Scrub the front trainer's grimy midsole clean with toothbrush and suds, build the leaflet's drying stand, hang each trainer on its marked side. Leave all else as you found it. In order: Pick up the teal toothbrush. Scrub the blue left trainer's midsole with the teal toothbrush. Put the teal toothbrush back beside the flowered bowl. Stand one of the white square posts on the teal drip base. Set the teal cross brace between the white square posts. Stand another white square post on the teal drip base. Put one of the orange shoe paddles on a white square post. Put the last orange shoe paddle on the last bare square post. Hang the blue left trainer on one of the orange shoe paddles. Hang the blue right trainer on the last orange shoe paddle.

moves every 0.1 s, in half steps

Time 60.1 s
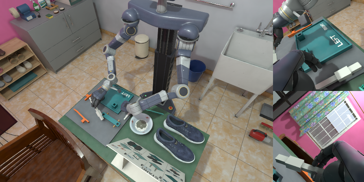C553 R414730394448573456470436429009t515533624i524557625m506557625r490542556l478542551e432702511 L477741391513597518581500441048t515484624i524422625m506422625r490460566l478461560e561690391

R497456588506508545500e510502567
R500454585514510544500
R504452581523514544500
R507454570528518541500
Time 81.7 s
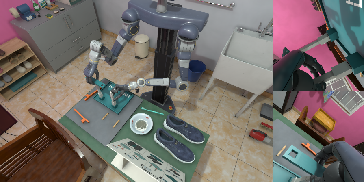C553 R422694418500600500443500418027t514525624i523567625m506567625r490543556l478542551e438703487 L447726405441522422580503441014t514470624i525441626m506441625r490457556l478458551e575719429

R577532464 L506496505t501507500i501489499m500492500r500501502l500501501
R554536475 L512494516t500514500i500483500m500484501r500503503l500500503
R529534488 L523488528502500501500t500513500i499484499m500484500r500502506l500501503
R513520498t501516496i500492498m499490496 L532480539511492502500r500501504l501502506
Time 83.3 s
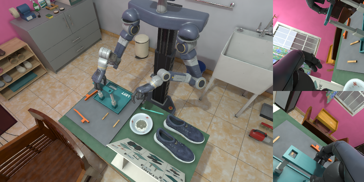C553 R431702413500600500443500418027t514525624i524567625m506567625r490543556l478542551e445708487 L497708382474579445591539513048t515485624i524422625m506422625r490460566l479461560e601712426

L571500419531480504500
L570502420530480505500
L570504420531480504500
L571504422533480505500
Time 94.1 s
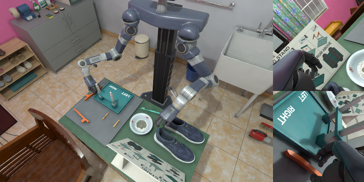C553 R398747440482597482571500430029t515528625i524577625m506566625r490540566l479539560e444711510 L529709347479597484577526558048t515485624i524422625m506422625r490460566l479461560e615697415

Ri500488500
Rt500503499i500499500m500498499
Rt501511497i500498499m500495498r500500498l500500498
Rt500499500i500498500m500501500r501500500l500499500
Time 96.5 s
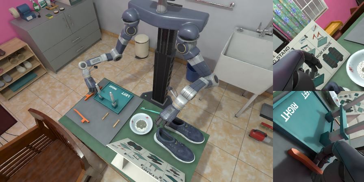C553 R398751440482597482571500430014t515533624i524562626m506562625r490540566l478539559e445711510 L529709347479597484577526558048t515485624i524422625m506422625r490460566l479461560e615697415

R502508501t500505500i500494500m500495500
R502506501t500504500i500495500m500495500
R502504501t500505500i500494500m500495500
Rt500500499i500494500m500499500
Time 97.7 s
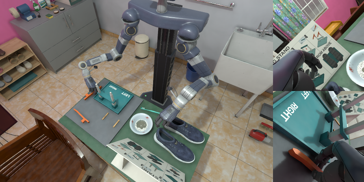C553 R398750440483597481571498430005t515537624i523557625m506557625r490540561l479539555e445711510 L529709347479597484577526558048t515485624i524422625m506422625r490460566l479461560e615697415

R507434501488500484500t501511497i499494498m500495498r500500497l500501498
R511414499481500476500l500501498
R517404496480498472500t501513496m499494497r500501498l500501498
R524402491481498473500t502515495i499493497m499493496l500501498
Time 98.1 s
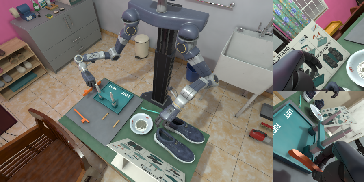C553 R401731439501595468569476432005t515537624i523557626m506557625r491540558l478541552e442709510 L529709348479597484577526558048t515485624i524422625m506422625r490460566l479461560e615697415

R528404490483498474500t502516494i499492497m499492496
R533406489483498477500t502517494i499491497r499501499l500501499e488492495
R537406488483500477500e493494496
R540410487484500476500r499501499
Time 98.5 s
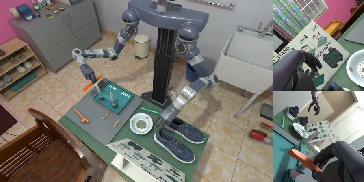C553 R409710435517588456564456437005t515537624i524557626m506557625r490541557l478542551e439707508 L529709347479597484577526558048t515485624i524422625m506422625r490460566l479461560e615697415

R544412486483498474500
R547414483481498476500
R551420481480500474500r500502499
R558426479480500472500
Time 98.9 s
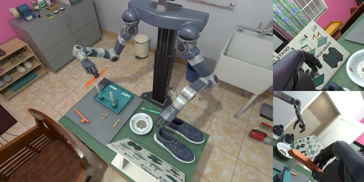C553 R420691430533576444554436445005t515537624i524556626m506557625r490543556l478542551e441708505 L529709347479597484577526558048t515485624i524422625m506422625r490460566l479461560e615697415

R565432477478498470500
R571440474475498468500
R577460469472498462500
R582482468469498457500
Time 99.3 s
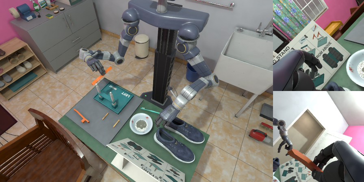C553 R437679423551553432535415460005t515537624i524556626m506557625r490543556l478542551e450714502 L529709347479597484577526558048t515485624i524422625m506422625r490460566l479461560e615697415

R579514471467498455500
R569542476467500455500
R551562481469500457500t501514495i498493497m500493497
R535570488472498462500t501511496i498494497m500495497
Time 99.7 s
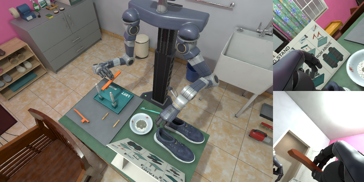C553 R451688417564516424504402483005t515537624i524557625m506557625r490543556l478542551e471721504 L529709347479597484577526558048t515485624i524422625m506422625r490460566l479461560e615697415

R518558495480498472500
R506538500488500484500i499494498m500495498
R502518501494500492500
hold
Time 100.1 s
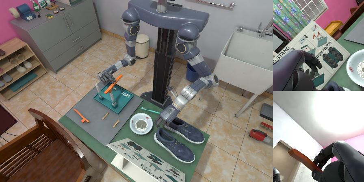C553 R452695416565502424493401492006t515537624i524557625m507557625r490543556l478542551e475721505 L529709347479597484577526558048t515485624i524422625m506422625r490460566l479461560e615697415

hold
hold
R500504503500500500500
R500508506500502497500
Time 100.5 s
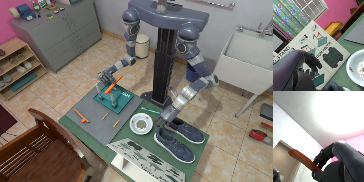C553 R453695417565502424492401491005t515537624i524557625m507557625r490543556l478542551e475721505 L529709347479597484577526558048t515485624i524422625m506422625r490460566l479461560e615697415

R500510506498502496500
R500512503
R500516503498500499500
R500518503
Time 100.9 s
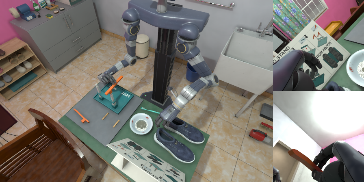C553 R453699417564500423490401492005t515537624i524557625m507557625r490543556l478542551e476722506 L529709347479597484577526558048t515485624i524422625m506422625r490460566l479461560e615697415

R500512503
hold
hold
R500506503
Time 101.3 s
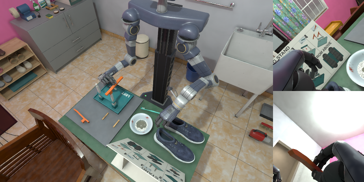C553 R453700417564500423490401492005t515537624i524557625m507557625r490543556l478542551e476722506 L529709347479597484577526558048t515485624i524422625m506422625r490460566l479461560e615697415

R500514503
R500518503
R500516503
hold
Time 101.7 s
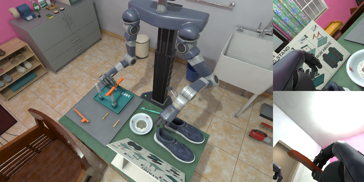C553 R453703417564499423490401493005t515537624i524557625m507558626r490543556l478542551e476722505 L529709347479597484577526558048t515485624i524422625m506422625r490460566l479461560e615697415

hold
hold
R499500502t501506499i499497499m500497499
R497500503t501500500i500499500m500499500
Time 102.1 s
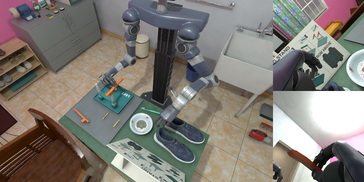C553 R453703417564500423490401493006t515536624i524557626m507558626r490543556l478542551e476721505 L529709347479597484577526558048t515485624i524422625m506422625r490460566l479461560e615697415

Rt500498500i500502500m500501500
R499500504t500497500i500503500m500503500
R498500506t500496500i500504500m500504500
R496500507t500492500i500508500m500508499r500499502l500499501
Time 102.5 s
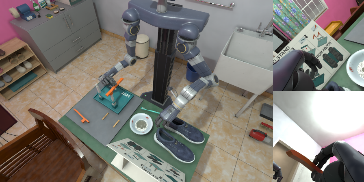C553 R452704418564500423490401492014t515533624i524561626m507562626r490543556l478542551e476721505 L529709347479597484577526558048t515485624i524422625m506422625r490460566l479461560e615697415

R488498516t500485500i500515500m500515499r500496504l501497503
R476496530500502500500t500486500i500514500m499514500r500499505l500499504
R464492541507506498500r500499503l500499503
R456486544518510497500r500500506l501499505
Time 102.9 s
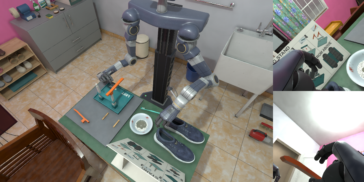C553 R446703424561502421489401488043t515518624i524576626m506576626r490541561l478540555e477722506 L529709347479597484577526558048t515485624i524422625m506422625r490460566l479461560e615697415

R441472536533518499500
R425460522544526499500l501499504
R413456499546530496500r500500502
R409458479545528497500e450496496
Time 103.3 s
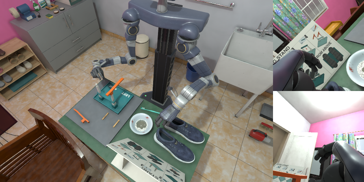C553 R428695426546528416482410460044t515517624i524576626m506577626r490541566l479539559e477722507 L529709348479597484577526558048t515485624i524422625m506422625r490460566l479461560e615697415

R407470464542526497500e432490493
R406484455542526497500e427484489
R413502448540526497500e428480485
R418518444538524499500
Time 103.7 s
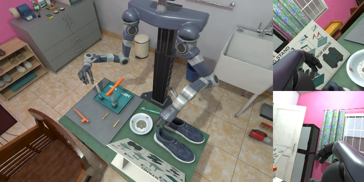C553 R407695416532553421470427439044t515517624i524576626m506577626r490541566l479539559e461718505 L529709347479597484577526558048t515485624i524422625m506422625r490460566l479461560e615697415

R424532441535522499500
R430544441535522499500
R435556443535522499500
R440566444533520499500
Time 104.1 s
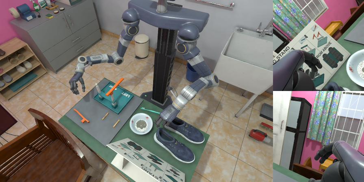C553 R391706404521572434458445427044t515517624i524576626m506577626r490541566l479539559e448713500 L529709347479597484577526558048t515485624i524422625m506422625r490460566l479461560e615697415

R447574448533520499500
R453582451533520499500
R460588454533520499500
R466592460534520498500
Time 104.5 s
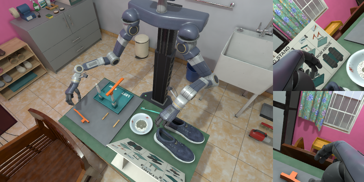C553 R380724394514586450446465424044t515517624i524576626m506577626r490541566l479539559e441707493 L529709347479597484577526558048t515485624i524422625m506422625r490460566l479461560e615697415

R474590466535520499500
R484584473534520501500
R493564483527516500500
R501542493520510499500
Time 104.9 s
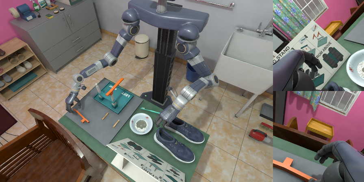C553 R375740390510594468436482426044t515517624i524576626m506577626r490541566l479539559e438702485 L529709347479597484577526558048t515485624i524422625m506422625r490460566l479461560e615697415

R504520498
R504508501504502501500
R502502501
hold
